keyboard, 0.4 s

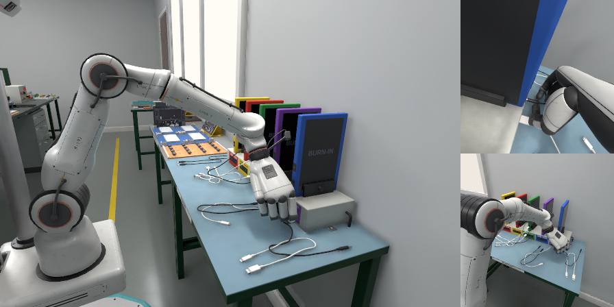R 177 424 701, 24 95 18, 24 12 -96, 6, tips 25 47 155, 25 86 157, 9 62 101, -14 58 91, -31 57 82. Base. Camera 452, 1 30 95, 100 -2 0

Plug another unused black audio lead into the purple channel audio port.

> a17 f1 s8 x2 thumb -1 1 0 index 0 -1 0 middle -1 0 3 ring 0 -1 2 little 1 -1 2
